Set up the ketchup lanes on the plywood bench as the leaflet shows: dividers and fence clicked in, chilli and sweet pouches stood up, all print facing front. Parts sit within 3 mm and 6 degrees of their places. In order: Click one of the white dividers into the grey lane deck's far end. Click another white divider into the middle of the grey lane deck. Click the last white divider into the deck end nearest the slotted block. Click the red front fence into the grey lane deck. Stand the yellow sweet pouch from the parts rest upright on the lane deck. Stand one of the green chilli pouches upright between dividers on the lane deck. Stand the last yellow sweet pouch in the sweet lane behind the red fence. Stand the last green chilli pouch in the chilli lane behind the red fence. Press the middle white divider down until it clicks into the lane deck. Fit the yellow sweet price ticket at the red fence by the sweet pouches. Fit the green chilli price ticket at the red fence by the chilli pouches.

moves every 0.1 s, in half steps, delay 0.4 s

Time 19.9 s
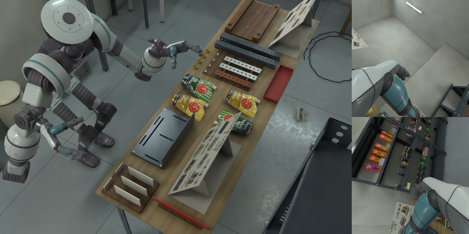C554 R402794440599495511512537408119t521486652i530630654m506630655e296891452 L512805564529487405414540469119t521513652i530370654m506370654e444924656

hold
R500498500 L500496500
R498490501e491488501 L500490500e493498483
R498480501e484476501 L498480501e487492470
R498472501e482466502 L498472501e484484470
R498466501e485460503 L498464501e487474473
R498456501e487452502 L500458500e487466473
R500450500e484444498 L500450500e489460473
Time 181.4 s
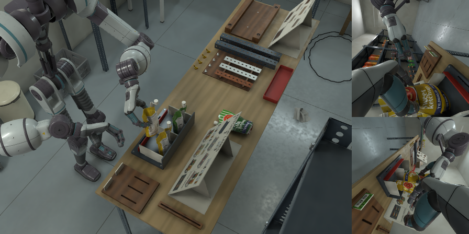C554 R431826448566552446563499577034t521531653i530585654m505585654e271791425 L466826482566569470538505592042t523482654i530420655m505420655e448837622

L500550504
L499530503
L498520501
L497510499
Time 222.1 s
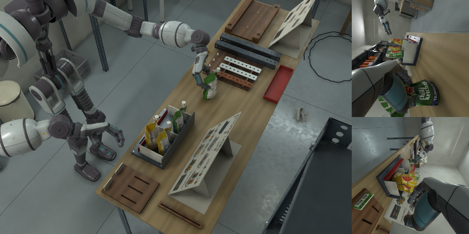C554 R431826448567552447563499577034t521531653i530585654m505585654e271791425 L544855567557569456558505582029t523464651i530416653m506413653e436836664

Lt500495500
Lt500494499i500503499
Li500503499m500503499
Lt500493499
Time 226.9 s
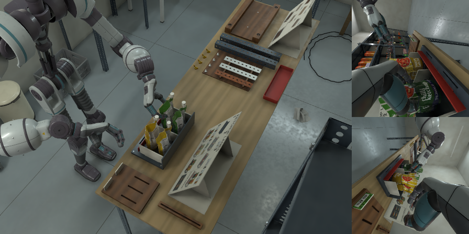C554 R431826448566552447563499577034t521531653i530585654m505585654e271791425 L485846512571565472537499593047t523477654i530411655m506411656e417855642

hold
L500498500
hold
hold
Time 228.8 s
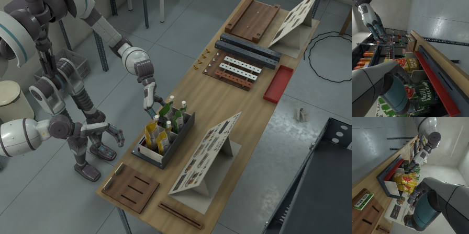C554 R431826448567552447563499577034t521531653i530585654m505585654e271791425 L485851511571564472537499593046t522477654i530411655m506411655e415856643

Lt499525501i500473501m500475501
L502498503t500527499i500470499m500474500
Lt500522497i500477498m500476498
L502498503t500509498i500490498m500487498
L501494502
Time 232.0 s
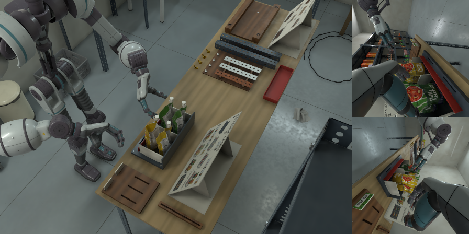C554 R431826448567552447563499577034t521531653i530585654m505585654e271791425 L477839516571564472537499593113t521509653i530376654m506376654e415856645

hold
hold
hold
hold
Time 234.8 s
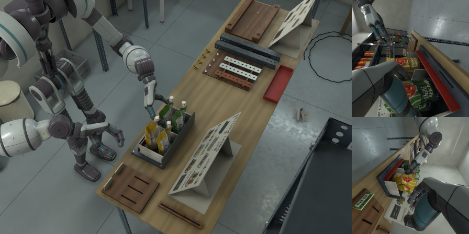C554 R431826448567552447563499577034t521531653i530585654m505585654e271791425 L485849512571564472537499593099t521503654i530384655m506383654e417855644

Lt500489500i500512500m500511500
L499504498t500489500i500505500m500505500
Lt500490500i500505500m500505500
L499502498t500496500i500504500m500502500
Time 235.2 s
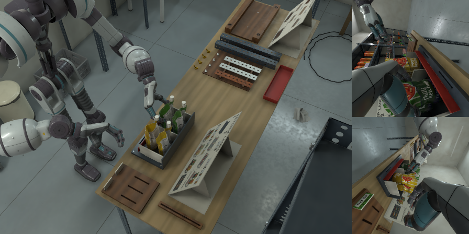C554 R431826448567552447563499577034t521531653i530585654m505585654e271791425 L485849512571564472537499593074t521491653i530396655m506397654e416855644

Lt501484498i500514498m500508499
L499502498t503470494i500523496m500512497
Lt503464491i500525494m500514496
L499500498t502472493i500520495m500512497
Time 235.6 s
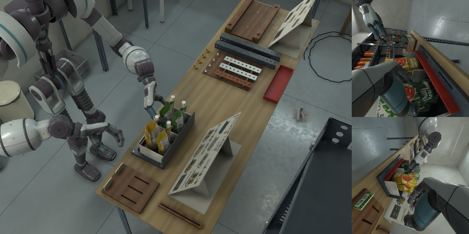C554 R431826448567552447563499577034t521531653i530585654m505585654e271791425 L485850512571564472537499593059t521483653i530403655m506405654e416856644

L499498498t501484496i499512497m500509499
Lt500493499i499506499m500506500
Lt500497500i500503501m500504501
Lt499498500i500503500
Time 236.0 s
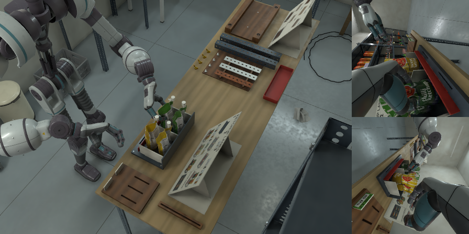C554 R431826448567552447563499577034t521531653i530585654m505585654e271791425 L485850512571564472537499593038t522471652i530414654m506411653e416856644

Lt500496500i500504500
L499500498t500495499
Lt500495499i500504499m500504499
Li500504499
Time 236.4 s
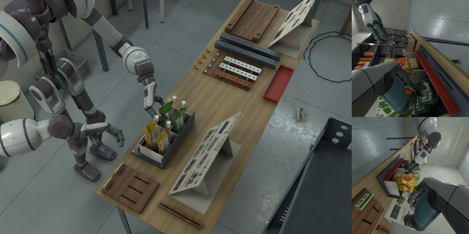C554 R431826448567552447563499577034t521531653i530585654m505585654e271791425 L485850511571564472537499593032t522469653i529418654m506416654e416856643

Lt500494499
Li500503499m500503499
Lt500494500i500503500
hold
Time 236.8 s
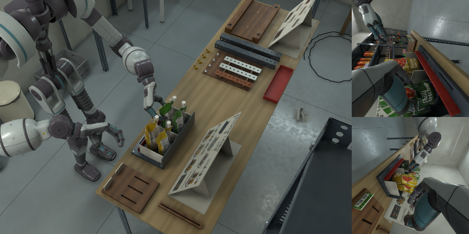C554 R431826448567552447563499577034t521531653i530585654m505585654e271791425 L485850511571564472537499593038t522475654i529416655m506416655e416856643

hold
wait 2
L498498501499498498500
L496494500500498496500t501493499
L493494500501498495500e485508490
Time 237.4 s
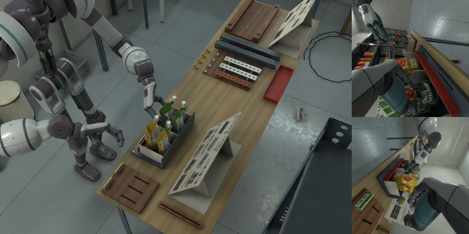C554 R431826448567552447563499577034t521531653i530585654m505585654e271791425 L485850511571564472537499593043t521478654i530415655m506416655e416856643

L493494500502496492500e483508491
L490496499502496492500
L491496501502496492500
L494498501t499492499
L496498500501498497500
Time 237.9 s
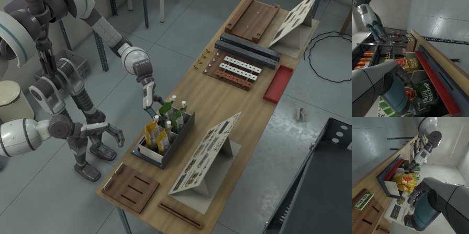C554 R431826448567552447563499577034t521531653i530585654m505585654e271791425 L484849511573563473536498593044t522479654i530415655m506416655e414857642

hold
hold
Li500504499
hold
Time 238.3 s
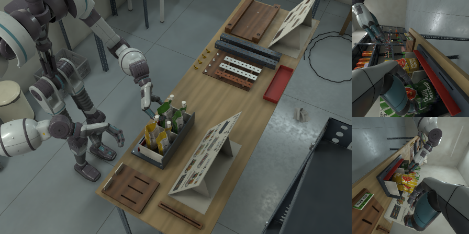C554 R431826448567552447563499577034t521531653i530585654m505585654e271791425 L483849511576560476534495594044t523479654i530415655m506415655e412858642

hold
hold
hold
hold
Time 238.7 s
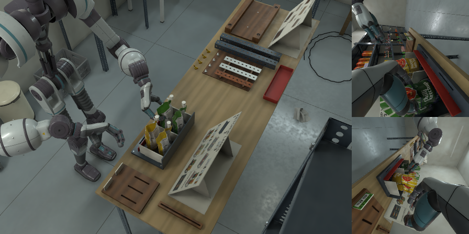C554 R431826448567552447563499577034t521531653i530585654m505585654e271791425 L482849511577560476533495594044t523479654i530415655m506415655e411858641

L498496501502500499500
L498494501505500497500
L498492501507502496500
L498494501508502498500
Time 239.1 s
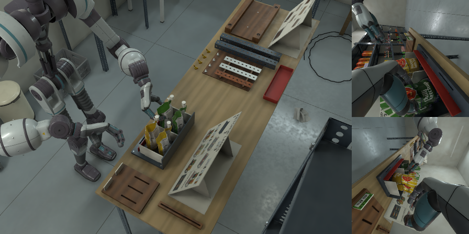C554 R431826448567552447563499577034t521531653i530585654m505585654e271791425 L483849511577560476533495594044t523479654i530414655m506416655e411858641

L498496501506500499500
L498498501505500497500
L498502501503500498500
L498504501
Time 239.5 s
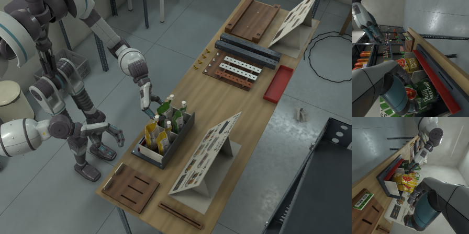C554 R431826448567552447563499577034t521531653i530585654m505585654e271791425 L482848512577559478534491594044t523479654i530414655m506416655e413858641

L500506500
L500504500
L500502500
L498502501
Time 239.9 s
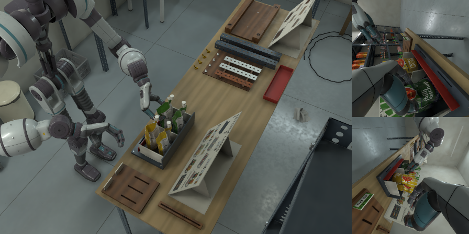C554 R431826448566552447563499577034t521531653i530585654m505585654e271791425 L482848512578559480534487593044t523479654i530414655m506416655e414857640

hold
hold
hold
L500496500
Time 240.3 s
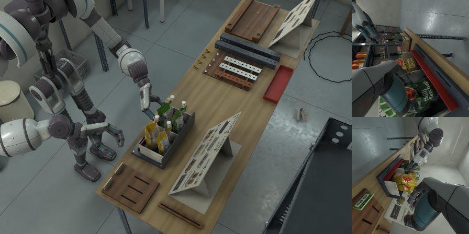C554 R431826448567552447563499577034t521531653i530585654m505585654e271791425 L483849512578559480534487593044t523479654i530414655m506416655e414857640

L502492499500498500500
L505492497500494500500
L506494494500490500500
L506496494500490500500
L504496495499490498500
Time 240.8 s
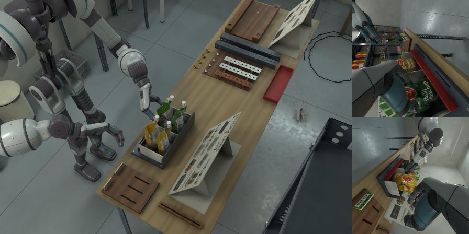C554 R431826448567552447563499577034t521531653i530585654m505585654e271791425 L482850512578559480534487593044t522479654i530414655m506416655e414857640

L502500499
hold
L499502503502500499500
L500502500
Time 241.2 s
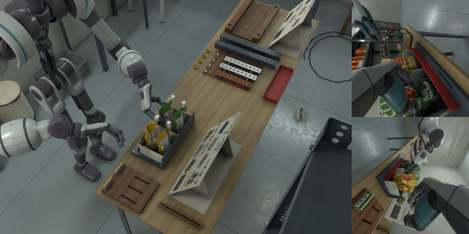C554 R431826448566552447563499577034t521531653i530585654m505585654e271791425 L484849511579559484529487595044t522479654i530414655m506416655e413858637

hold
hold
L498500501
hold
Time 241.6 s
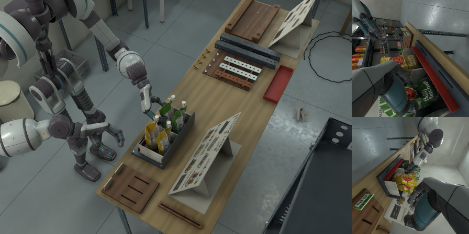C554 R431826448567552447563499577034t521531653i530585654m505585654e271791425 L484849511579559486526488596044t522479654i530414655m506416655e411859636

hold
hold
hold
L500500500
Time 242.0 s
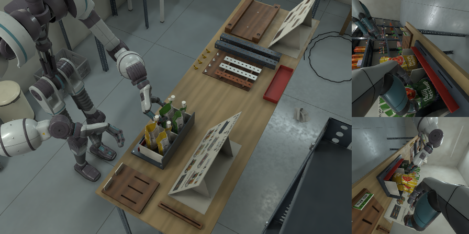C554 R431826448567552447563499577034t521531653i530585654m505585654e271791425 L484850511580559486526487596044t522479654i530415655m506416655e411859636

L500504500t499498500i500497501m500496500
Lt499513501i500480502m500479501
Lt499525500i500467500m500473501
Lt500525499i500469498m500470499
L503500501498500501500i500481497m500474497
L501500502497500502500t500506498i500492498m500481496
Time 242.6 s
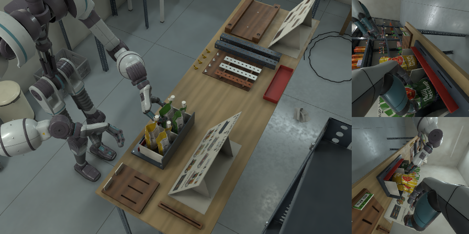C554 R431826448567552447563499577034t521531653i530585654m505585654e271791425 L484850511580559486526487596048t521480654i530411656m506412656e411859636

L501498502495500503500i500499500m500489497
L499496503493500504500e489504502
L501494502493500504500m500499499
L499496503493502504500m500501500
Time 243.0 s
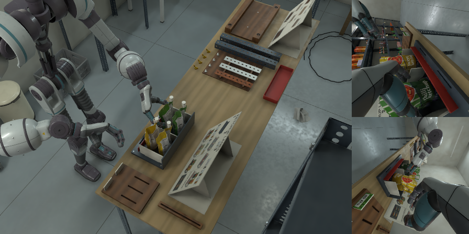C554 R431826448567552447563499577034t521531653i530585654m505585654e271791425 L484850511579559486526487596106t521506654i530379655m506380655e411859636

L502494503493504504500m500503501
L502496503493506504500m499504502
L502496503493506504500m499504502
L500496504495506503500m499504501
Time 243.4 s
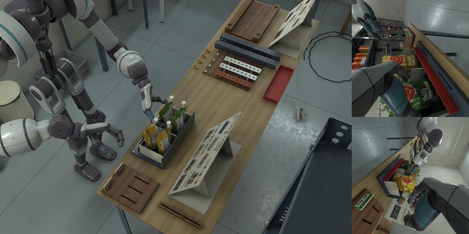C554 R431826448567552447563499577034t521531653i530585654m505585654e271791425 L484850512578561483527493596112t521506653i530377655m506370652e410860637

L500496504497506502500
L502496503498506501500m500502500
L503496501498508501500m501502500
L503496501t500500501
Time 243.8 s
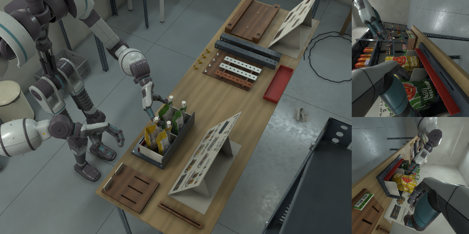C554 R431826448567552447563499577034t521531653i530585654m505585654e271791425 L484849512575562477530498595110t521506653i530378655m505375654e411859640

L502496503500504500500
L501496502500504500500
L499494503m500499500
L493490504
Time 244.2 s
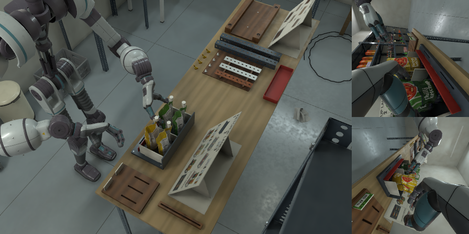C554 R431826448567552447563499577034t521531653i530585654m505585654e271791425 L484848512574562473535500594108t521506653i530378655m506378655e413857643

L484484509
L477476513501500502500
L472472516502500503500
L472470516502500503500
